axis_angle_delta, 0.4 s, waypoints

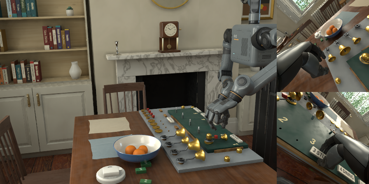R 316 71 54, 0 0 -100, 100 5 0, 25, tips 16 26 123, 25 67 124, 6 68 125, -14 43 56. L 476 476 184, 0 0 -100, -100 -3 0, 29, tips 16 -24 123, 26 -70 124, 6 -70 124, -13 -40 66. Base. Camera 1011 1602 654, -14 -96 -24, -99 15 -3

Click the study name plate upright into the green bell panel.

right position: 0.0 0.0 0.2; rotation: -0.70 -0.08 -0.71 0.8; gripper: 3.2; thumb: 0.0 -0.2 0.0; index: 0.0 0.5 0.0; middle: 0.0 0.3 0.0; ring: 0.0 -0.1 0.0
left position: 0.0 0.0 0.0; rotation: -0.32 0.87 0.37 0.5; gripper: 2.9; thumb: 0.0 0.0 0.0; index: 0.0 0.0 0.0; middle: 0.0 0.0 0.0; ring: 0.0 0.0 0.0
base: 0.0 0.0 0.0
